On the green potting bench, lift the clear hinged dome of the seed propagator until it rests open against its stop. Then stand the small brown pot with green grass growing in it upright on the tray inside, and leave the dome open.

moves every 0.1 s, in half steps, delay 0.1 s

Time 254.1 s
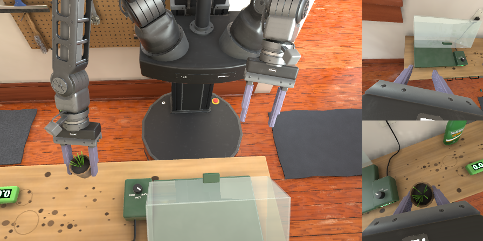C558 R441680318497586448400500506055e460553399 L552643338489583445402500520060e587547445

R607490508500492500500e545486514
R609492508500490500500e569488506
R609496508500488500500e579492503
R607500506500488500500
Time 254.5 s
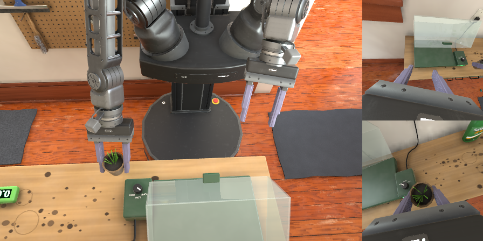C558 R467679319501586449400500498055e473551402 L552643338489583445402500520060e587547445

R605502502500488500500
R602504497500486498500
R597508489500486498500
R588516474500486500500
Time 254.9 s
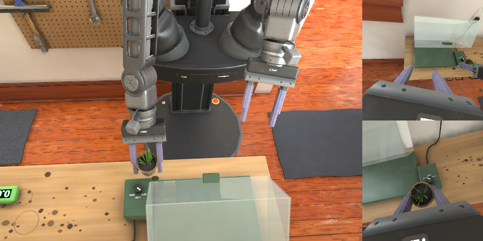C558 R487680318506586449401500489055e487552401 L552643338489583445402500520060e587547445

R575522461500486500500
R560522452500490498500
R549516445500494498500
R537512444
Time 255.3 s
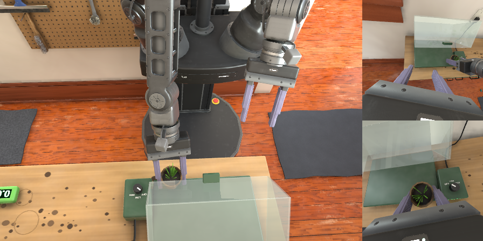C558 R501685308509586450402500482055e491557391 L552643338489583445402500520060e587547445

R527508449
R517510466
R506514483
R501514494
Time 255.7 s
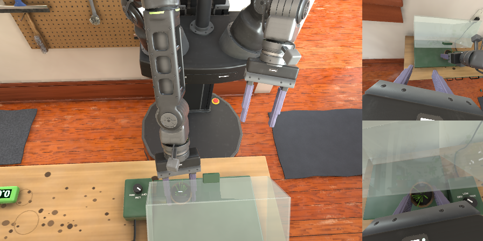C558 R506688300509586450402500482055e489562384 L552643338489583445402500520060e587547445

R500510500
hold
hold
hold
